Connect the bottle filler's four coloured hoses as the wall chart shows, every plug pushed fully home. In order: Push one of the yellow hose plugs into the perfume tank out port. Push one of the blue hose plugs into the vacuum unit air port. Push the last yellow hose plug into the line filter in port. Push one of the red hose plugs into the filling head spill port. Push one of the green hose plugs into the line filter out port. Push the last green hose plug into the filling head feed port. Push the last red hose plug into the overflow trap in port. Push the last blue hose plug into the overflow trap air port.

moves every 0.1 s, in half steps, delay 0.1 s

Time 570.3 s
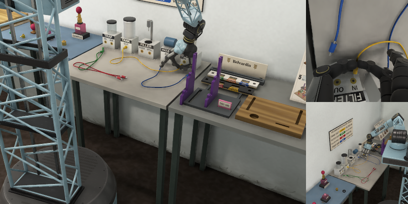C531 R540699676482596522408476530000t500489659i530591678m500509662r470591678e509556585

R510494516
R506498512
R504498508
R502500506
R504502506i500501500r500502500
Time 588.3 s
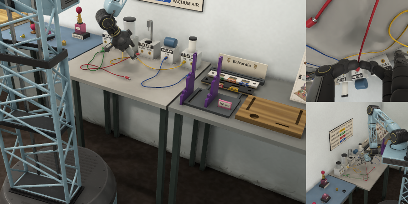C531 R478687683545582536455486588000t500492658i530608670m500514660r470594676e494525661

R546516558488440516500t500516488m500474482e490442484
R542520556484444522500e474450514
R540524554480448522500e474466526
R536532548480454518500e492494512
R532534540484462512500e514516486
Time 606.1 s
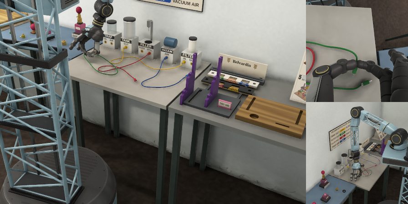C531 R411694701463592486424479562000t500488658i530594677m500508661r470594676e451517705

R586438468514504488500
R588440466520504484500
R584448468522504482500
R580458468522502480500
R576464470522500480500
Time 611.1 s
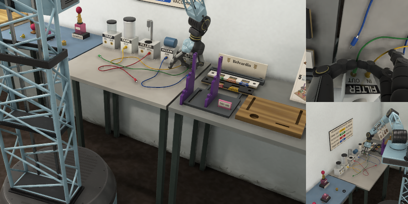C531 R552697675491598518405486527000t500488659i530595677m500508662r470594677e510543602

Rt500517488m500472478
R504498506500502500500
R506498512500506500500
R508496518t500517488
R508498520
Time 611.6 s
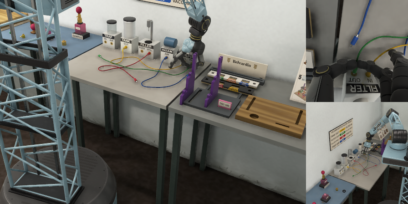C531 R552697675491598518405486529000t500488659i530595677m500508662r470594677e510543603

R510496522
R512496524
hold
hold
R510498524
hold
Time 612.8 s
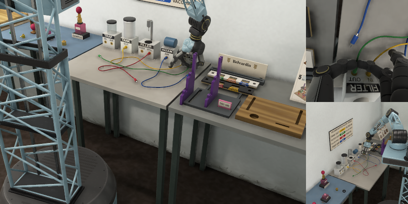C531 R552697676491598519405486529000t500488659i530595677m500508662r470594677e510543603

hold
R500498502
Rt500516489m500473480
Rt500514491i500502499m500476484r500502499
Rt500512492i500504498m500480486r500504498
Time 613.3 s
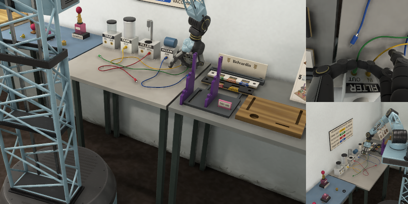C531 R552697676491598519405486529000t500488659i530595677m500508662r470595676e510542603

R500498504t500510494i500507496m500483489r500507496
R502496508t500507496i500509495m500487492r500509495
R504496512t500505497i500510494m500490494r500510495
R508496518t500504497i500510494m500491495r500511494
R510496520t500505496i500509495m500490494r500509495
R512496522
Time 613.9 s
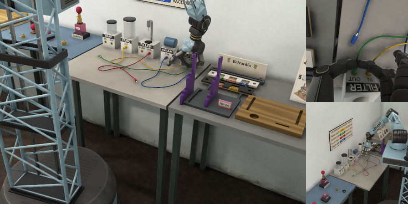C531 R552697676491598518405486529000t500488659i530607670m500508662r470607670e510543604

R512496524t500507496i500503498m500489494r500503498
R510496524
R510498524t500507495m500487493
Rt500508495i500499500m500486492r500499500
hold
Rt500509494i500498501m500485491r500498501
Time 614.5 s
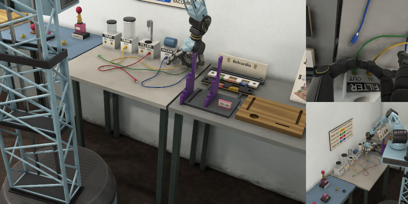C531 R553697676491598518405486530000t500488659i530612666m500509661r470613666e510543604

hold
Ri500498502m500483491r500498502
R506496516
R502496510t500510493i500497502m500482489r500497502
R500498506
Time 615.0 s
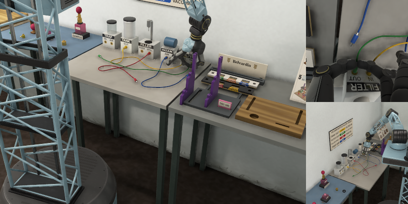C531 R553697676491598518405486529000t500488659i530610668m500509661r470610668e510543604

R498498504t500511492i500497502m500481488r500498501
R498498504t500512492m500480488r500498501
R498498504
R500498502t500513491i500498501m500479486r500497502
Ri500497501
Ri500497502m500478485r500497502
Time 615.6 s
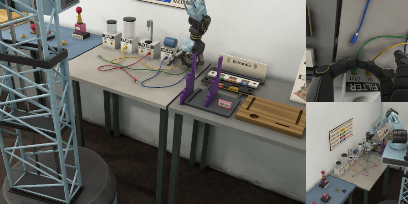C531 R552697676491598519405486529000t500488659i530606671m500508661r470606671e510542604

hold
R500500506t500515490i500498501m500477484r500497501
R502502510500502498500
R504502516t500515489i500497501m500475483r500497501
R508500522
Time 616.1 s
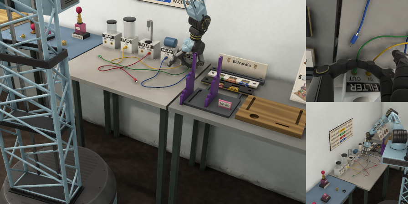C531 R552697676492598518406487530000t500488659i530602673m500508661r470601673e510542604

R512500524t500516489i500497501m500474482r500498501
R514500528
R514500528t500514490i500498501m500476484r500498501
R512500528t500512492i500501500m500479487r500500501
R512500528t500510494i500504499m500482490r500503499
Rt500507495i500506497m500486492r500506497
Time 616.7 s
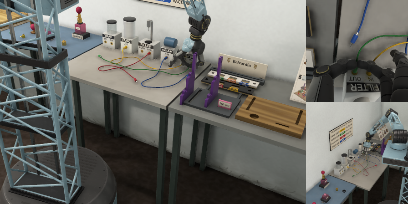C531 R553697676492598518406487530000t500488659i530599674m500508661r470599674e510543605

Rt500505496i500508496m500490495r500507495
Rt500504497i500509494m500491496r500509494
Ri500509494r500509494
R510500524i500507495r500508495
R504500514i500506496r500506496
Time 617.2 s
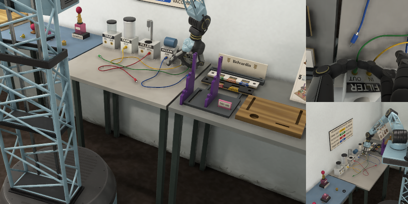C531 R553697676492598518406487530000t500488659i530610668m500509661r470610668e510543605

R500500508
R498500504
R498500504
R498500504
R500500502
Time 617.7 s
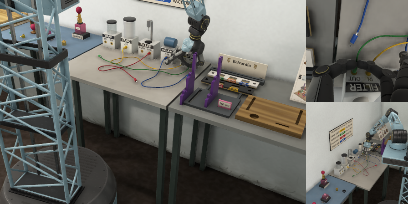C531 R552697676493598519405487530000t500487659i530616664m500508661r470615664e510542605

hold
hold
R500498506
R502496508
R506496514
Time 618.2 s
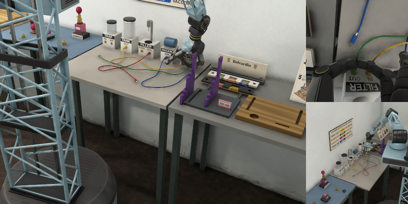C531 R552697676492598518405487530000t500487659i530616664m500508661r470615664e510542605

R510496522
R512496524t500506496m500490495
R512496526i500499501r500499501
R512498522
R510498524t500507496i500498502m500488494r500498502
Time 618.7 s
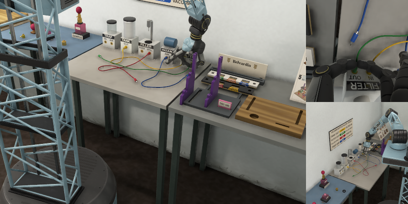C531 R553697677492598518406487530000t500487659i530616664m500508661r470615664e510542605

hold
Rt500508495i500497502m500487493r500497502
Ri500499500m500486493
Rt500509495i500499500m500485492r500498501
Rt500509494i500498501m500484491r500498501
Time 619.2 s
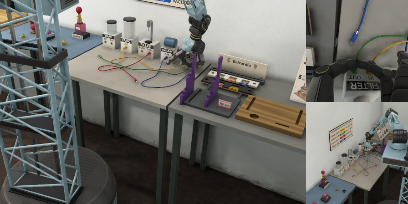C531 R553697677492598518406487530000t500488659i530612666m500508661r470612667e510542606

R508498518502500500500
R502498510t500510494i500497502m500483491r500498501
R498498504t500511493i500497502m500482490r500498501
R496498500
R496498500t500512492i500497502m500481488r500498502
hold
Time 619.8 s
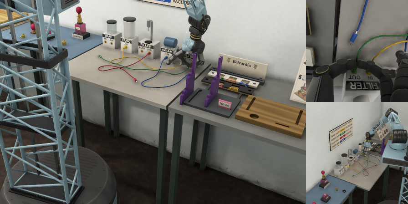C531 R552697677492598519406486531000t500487659i530609669m500507661r470608669e510542605

R498498498t500513491i500497502m500481487r500497502
hold
Rt500514491i500497502m500479486r500498501
Rr500498501
Rt500509493i500503498m500486490r500504498
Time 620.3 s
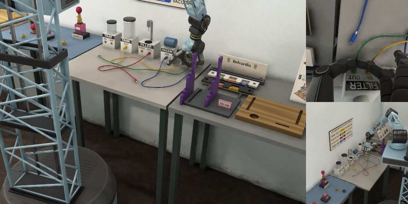C531 R552697677492598519406486530000t500487659i530606671m500507661r470605671e510542605

R500500498t500500497i500513491m500500496r500513491
R498500500t500494498i500516489m500509498r500516489
Rt500493499i500515489m500511499r500514489
Rt500492500i500509492m500510501r500509493
Rt500496500m500505501
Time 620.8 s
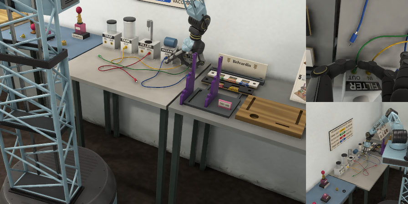C531 R552697677492598519406486530006t500484658i530620661m500513659r470621660e510542605

Rt500499500m500501500r500505496
Rr500503497
hold
hold
R500486498498500496500t500498500m500502500
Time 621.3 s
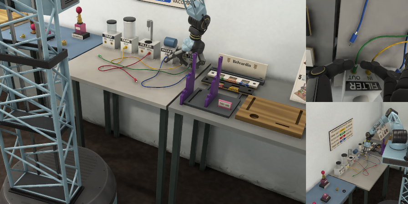C531 R552697677492598519406486530014t500480658i530624657m500518660r470625657e510542605

R498472496498500494500t500497500
R496456494498500490500m500502500
R488454492498498490500
R474452494506490492500m500501500
R450456498518484494500
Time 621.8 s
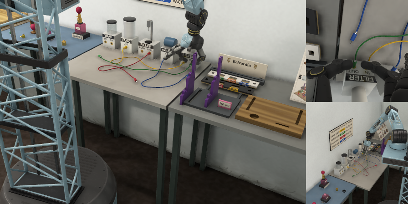C531 R552690676498598518405493530019t500478658i530624657m500520660r470625657e508531607

R426464504532480494500
R408472514542480494500
R398482524546480496500
R396486528544480496500
R394488530540480498500
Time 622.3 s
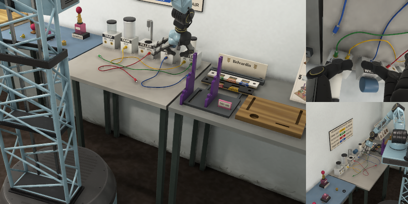C531 R533681679499591542401493513020t500477658i530624657m500521660r470625657e505527585

R392490534534480500500
R392496534524480502500
R392498536516478502500
R392500536508478502500
R392500536502478502500
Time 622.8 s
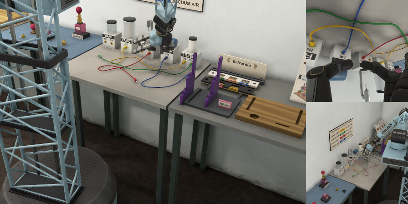C531 R507679687491579561400493494020t500477658i530624657m500521660r470625657e503539567

R394502536498478502500
R392504536496478502500
R392504536496478502500
R396504534494478500500
R406506532492480498500
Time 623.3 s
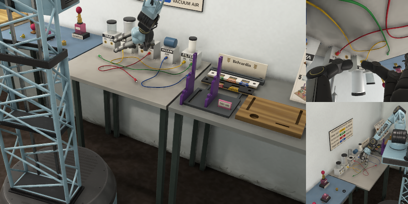C531 R480679695479579558403492476020t500477658i530624657m500521660r470625657e507533586

R416506528488482498500
R424506526488484498500e484452646
R430506524488484496500e474456644
R432506524488484496500e466460642
R434506524486484494500e458462640
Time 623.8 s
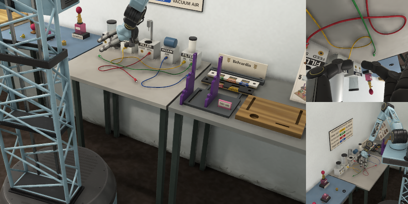C531 R458681702472584548408491462020t500477658i530624657m500521660r470625657e504521622

R434510524486484494500e452468638
R434512524486482494500e442474640
R430514524488482494500
R428516526490480494500
R428524524490478496500
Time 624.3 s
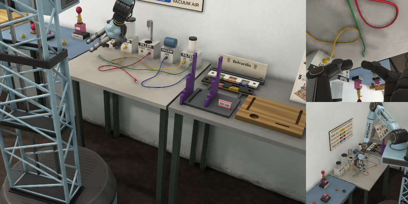C531 R442684708471589534414491450020t500477658i530624657m500521660r470625657e492514657

R446528520494480498500
R466528512498484500500
R486518504
hold
hold
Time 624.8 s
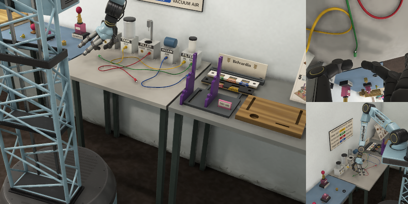C531 R430690712468591526422490438020t500477658i530624657m500521660r470625657e483518674

hold
hold
R498514500500508500500t500503500m500497500
R494532502500516500500t500504499i500500501m500495498r500498502
R492548502500524500500t500501500m500499500r500500501
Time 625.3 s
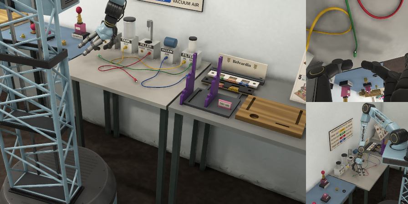C531 R429691712468591527421490440019t500478658i530624657m500520660r470625657e483518675

R494552502500524500500t500502499m500497498r500499501
R498548500500516500500t500506497i500495504m500490495r500496503
R500538500t500499500i500499500m500499500r500500499e502538512
R500524500t500503499i500499501m500496499r500501499
R498514498t500498502i500503497m500506504r500508493
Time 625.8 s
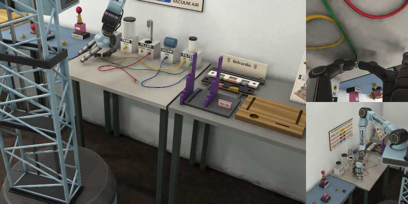C531 R428703712472591531413489452006t500482656i530621660m500512657r470619662e480529683

R500506500
Rm500504502r500505496
Rt500498502i500505496
Rt500500502i500505496m500498500
Rt500504502m500495500
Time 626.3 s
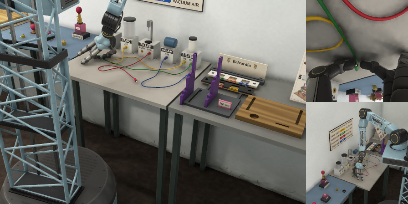C531 R428704712472591531413490452011t500482656i530620661m500517660r470625657e480531683

hold
Rm500495500
Rt500503501m500495500
Rt500503501m500495500
Rt500503501m500495500
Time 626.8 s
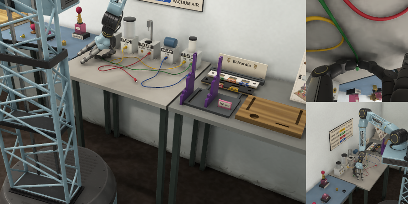C531 R428704712472591531413490452001t500487657i530625657m500511660r470625657e480530683

Rt500502499i500499501m500494497r500499501
Rt500508495i500496503m500484490r500495504
Rt500514491i500493506m500475482r500493506
Rt500516490i500493506m500473480r500493506
Rt500514491i500492506m500476482r500492506
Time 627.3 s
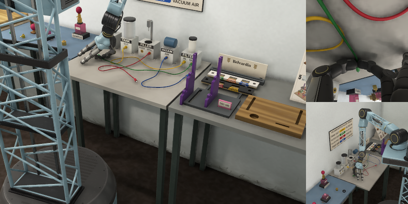C531 R428704712472591531413490452000t500488657i530621660m500509661r470621660e480530683

Rt500515491i500492506m500475482r500492506
Ri500492506m500474481r500492506
Rt500515490i500492506r500492505
Rm500473480r500492505
R500496500i500492506
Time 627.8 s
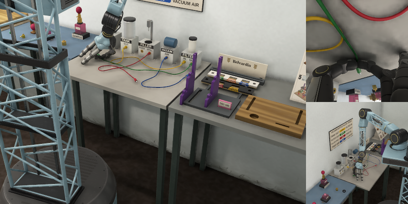C531 R428704712472591531413489452000t500489657i530616664m500509661r470609669e481531683

R502486502r500494503
R504468502500504500500t500516490i500492505
R508450498500506500500t500514491m500475482r500495502
R512444494500514502500t500511493i500497502m500480486r500494503
R518454496500522502500t500508496i500492504m500485491r500493503
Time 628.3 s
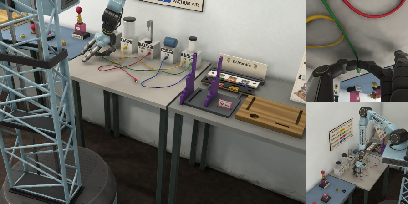C531 R429699712472591531412489454000t500489657i530607671m500509661r470600674e480525681

R522468494498524504500i500493504
R522480494498522504500t500510494i500497502m500482488
R520488494500518504500t500510494i500497501m500483488
Rt500508495i500498501m500484490
Rt500508496i500499500m500486491
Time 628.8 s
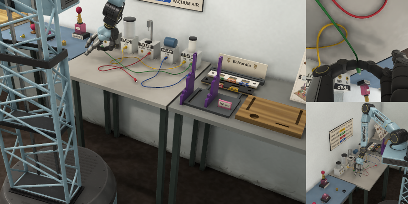C531 R434691710476591535405486471000t500489658i530601674m500509661r470593677e483517674

Ri500498500
Ri500499500r500501500
R504498498i500497501
R518488494498506500500i500497501
R534476490498514500500
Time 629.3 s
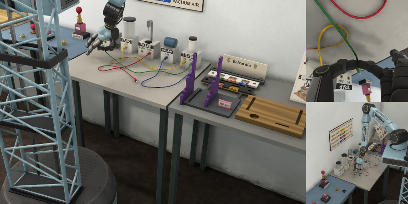C531 R434691710476590535405486472000t500489658i530598675m500509661r470594677e483517673

R556470484504526500500e526474444
R570472480510538500500e540486422
R584482478512548500500t500508495m500484490
R590490480510554500500t500510494m500482488
R592502484498556500500t500512493m500479486
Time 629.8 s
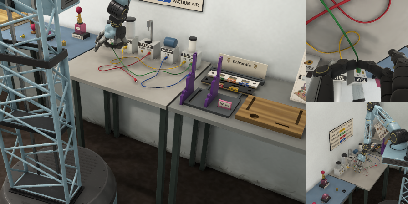C531 R449685707486589544401486496000t500489658i530595676m500509661r470595677e490513660

R594512486486556502500t500513491m500477483e496488498
R594524494474548508500t500515490m500474481e480484528
R590534500464540512500t500516489m500472479e468488554
R578542514464524514500
R560546524470510512500
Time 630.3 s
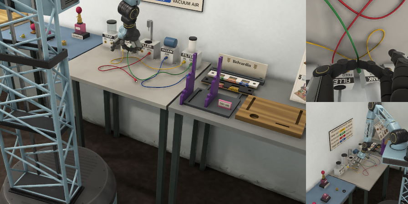C531 R473689704500594534410485540000t500489658i530594676m500509661r470594677e489511659

R542544522480502508500t500515490m500474481
R524534520t500516489m500473480
R508518512m500472479
Rt500514491i500498501m500476483r500499500
R500500500i500499501
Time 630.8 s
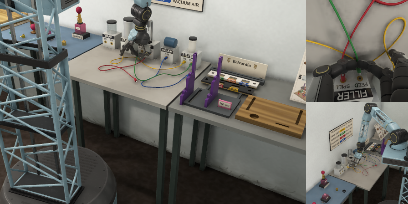C531 R482698708495598520413486547000t500489658i530594676m500509661r470594677e487517668

Rt500515490m500474481
Rt500512492i500499501m500479485r500499500
R500500502t500509495i500496501m500484490r500497501
R502496508t500508495i500498500m500485491r500499501
R506494516502498500500t500509495i500500499m500484490r500501500
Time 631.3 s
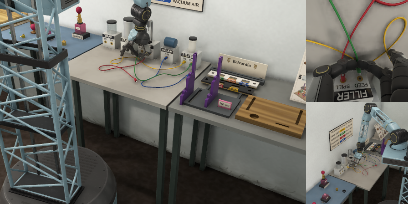C531 R482698708495598520413486546000t500489658i530593677m500509662r470592677e486517669

R508494518t500511493i500503499m500481487r500502499
R508496512t500512492m500479485
R504498508t500514491m500476483
R504500506t500515490i500501500m500474481r500501499
R504504506t500517489m500472479
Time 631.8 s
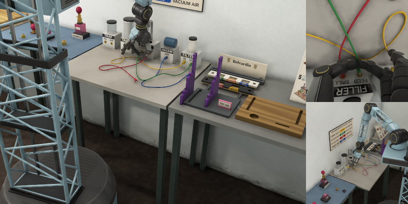C531 R484697711495598521412486546000t500489658i530594677m500509662r470593677e486517669

R504504506
R504504508t500517488
hold
R500500508500496500500
R496498508500492500500
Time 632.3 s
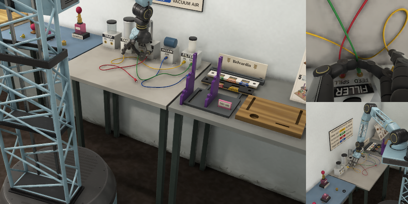C531 R484698712495598521412486546000t500489658i530595677m500509662r470594676e486518669

R492496510500490500500
R492496510500488500500
R492496510500488500500
R492498510500490500500
hold
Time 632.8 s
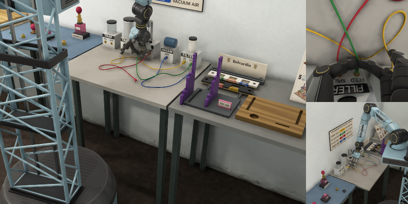C531 R483697713494598520409486540000t500489658i530595677m500509662r470594676e485517670

R498498508
R500498506
hold
hold
R502498510
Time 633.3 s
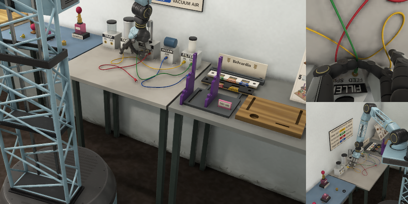C531 R482697714493598520409486538000t500489658i530595677m500509662r470593676e485517670

R506498516
R508498520
R510498522
R510498522
R510498524502498498500m500471478
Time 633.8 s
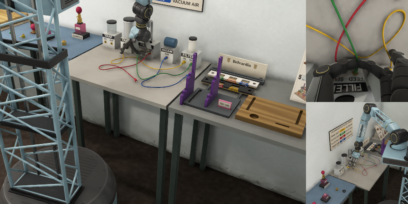C531 R483697715492598519409485538000t500489658i530595677m500509662r470593677e485518671

hold
hold
hold
R502498510
R500498504
R498498502
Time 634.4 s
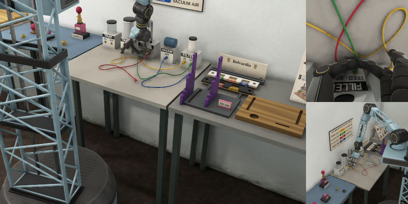C531 R483697716493598520408486537000t500489658i530595677m500509662r470592677e485518671

R498498500
R496498500
hold
hold
Rt500515490i500503498m500474481r500503499
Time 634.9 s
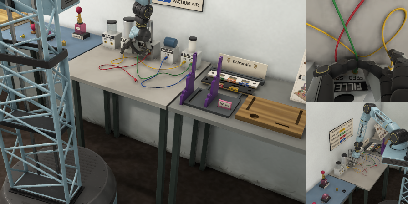C531 R483697716493598520408486537000t500489658i530595677m500509662r470592677e485518671

Rt500506494i500514492m500487489r500515493
Rt500495499i500524486m500503496r500526486
Rt500491500i500521487m500509498r500524487
Rt500491500i500516489m500510499r500525485
Rt500490501m500508500r500528482
Rt500492501m500503500r500519486
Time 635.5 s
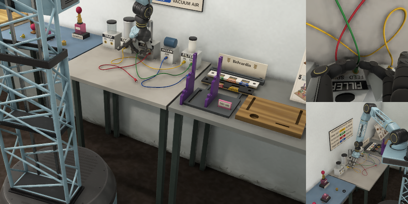C531 R483697716493598520408486538008t500484657i530618663m500516660r470607670e485517670

Ri500504496m500500501r500510492
hold
Rt500495502m500498500
Rt500495503
hold
